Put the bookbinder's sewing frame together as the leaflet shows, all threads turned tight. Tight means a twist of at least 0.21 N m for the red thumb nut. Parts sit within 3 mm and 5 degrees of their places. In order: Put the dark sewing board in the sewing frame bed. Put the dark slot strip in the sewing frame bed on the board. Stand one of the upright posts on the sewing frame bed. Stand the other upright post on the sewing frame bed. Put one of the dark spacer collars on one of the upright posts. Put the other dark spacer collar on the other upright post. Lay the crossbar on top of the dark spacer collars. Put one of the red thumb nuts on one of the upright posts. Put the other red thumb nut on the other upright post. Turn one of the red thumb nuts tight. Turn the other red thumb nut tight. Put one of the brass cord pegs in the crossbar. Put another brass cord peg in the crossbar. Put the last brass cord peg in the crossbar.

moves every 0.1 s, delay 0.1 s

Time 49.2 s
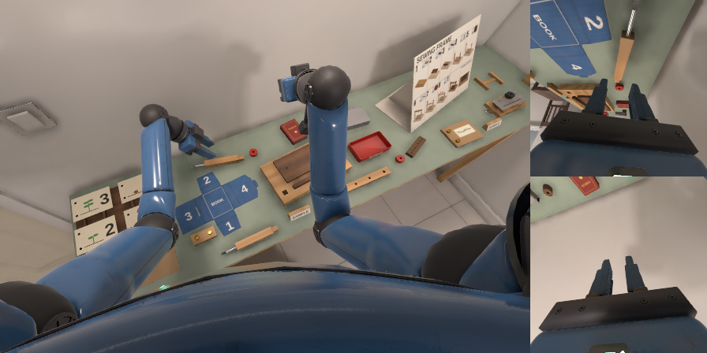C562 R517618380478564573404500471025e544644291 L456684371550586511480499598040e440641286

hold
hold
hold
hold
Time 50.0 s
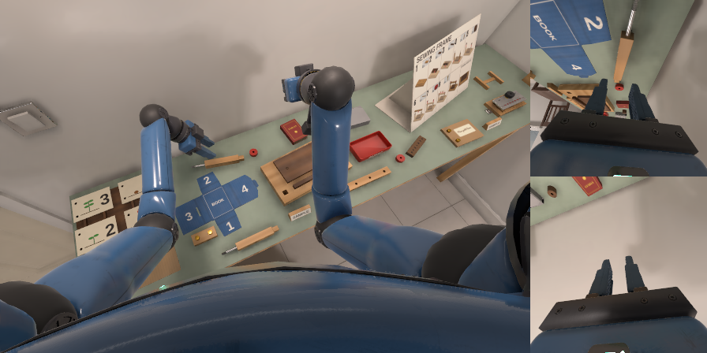C562 R523618379482564575403500476025e546645290 L456684371550586511480499598040e440641286

R562500494500514500500
R566500494500515500500
R566500494500515500500
R567500494500516500500
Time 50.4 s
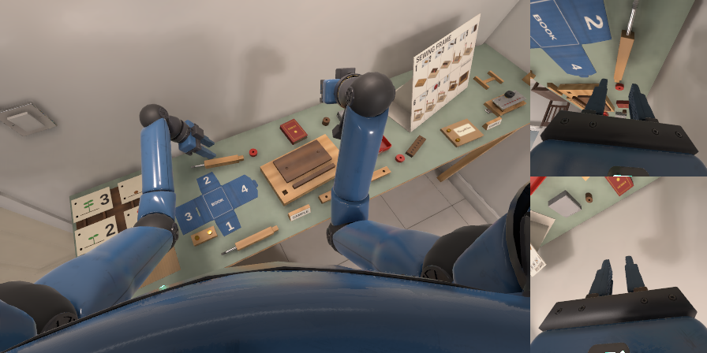C562 R551618377498564577400499497025e553647287 L455683371550586511480499598040e439641286

R568499494500516499500
R568499493500516499500
R568499493500516500500
R568499493500516500500
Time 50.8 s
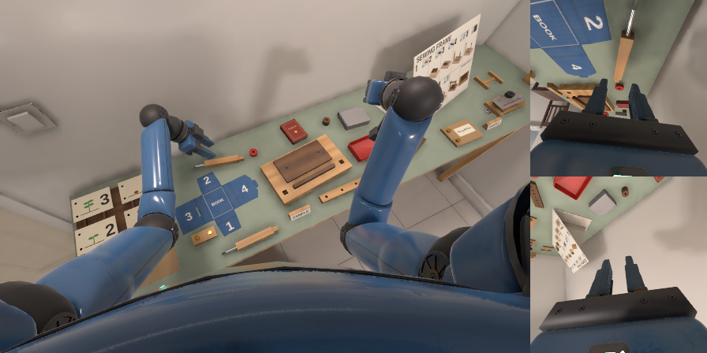C562 R581618374516564575402499521025e562647286 L455683371550586511480499598040e439641286

R567499493500516499500
R563499494500515499500
R556500494499513500500
R542500495500510500500
